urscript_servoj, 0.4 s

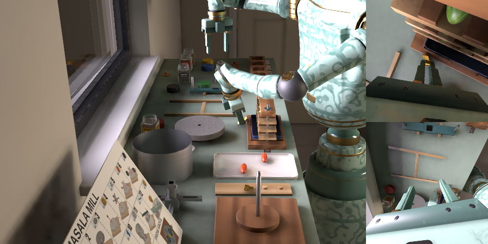R joints 94 68 -74 122 140 -126 10, 398 -303 250, 0 1 -100, -100 1 0, 62. L joints 69 -3 -85 71 113 -99 -91, 382 -105 25, -33 -18 -93, 16 96 -24, 11. Torso joints 320. Base. Camera 1072 1487 774, -26 -88 -40, -95 29 -4
servoj([1.6413, 1.1837, -1.2879, 2.1379, 2.4501, -2.1941, 0.1741]) # right
rq_move(110) # right
servoj([1.2017, -0.0440, -1.4806, 1.2333, 1.9691, -1.7258, -1.5846]) # left
rq_move(230) # left
set_torso([0.320])
set_base([0.000, 0.000, 0.0000])

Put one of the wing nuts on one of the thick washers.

servoj([1.6301, 1.1830, -1.2744, 2.1323, 2.4485, -2.1596, 0.1690]) # right
rq_move(122) # right
servoj([1.2212, -0.0415, -1.4733, 1.2367, 1.9941, -1.7436, -1.5753]) # left
rq_move(237) # left
set_base([0.000, 0.000, 0.0001])
